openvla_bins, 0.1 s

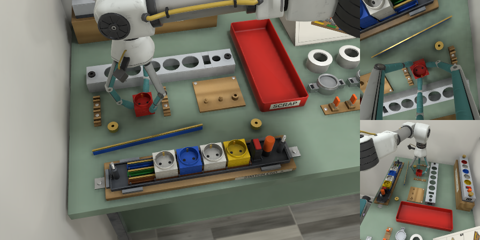R -86 -41 796, 3 60 80, -77 -50 40, 43, tips 0 -29 199, 20 13 198, -27 15 199. Camera 645, -2 -59 -80

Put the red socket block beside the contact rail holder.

128 128 128 128 128 128 41 128 128 128 128 128 128 128 128 128
